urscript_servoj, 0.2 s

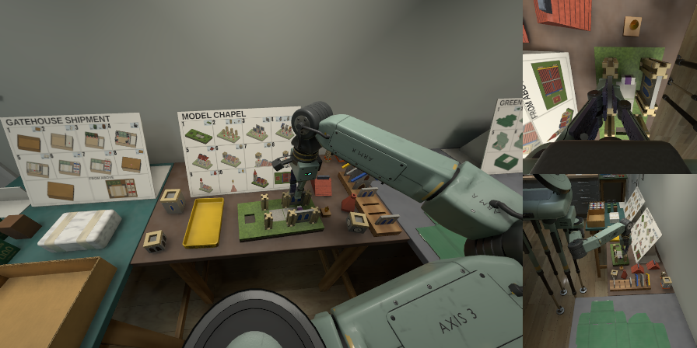R joints 85 105 -76 120 -70 94 -56, 596 -154 925, 1 -1 -100, -100 -6 -1, 6. Torso joints 610. Base. Head -5 43. Camera 239 -7 1345, 73 -7 -68, -9 -100 0
servoj([1.4894, 1.8371, -1.3249, 2.0895, -1.2288, 1.6423, -0.9817])
rq_move(242)
set_torso([0.610])
set_base([0.000, 0.000, 0.0000])
set_head([-0.0887, 0.7457])

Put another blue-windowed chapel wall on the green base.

rq_move(210)
set_base([0.000, 0.000, 0.0001])
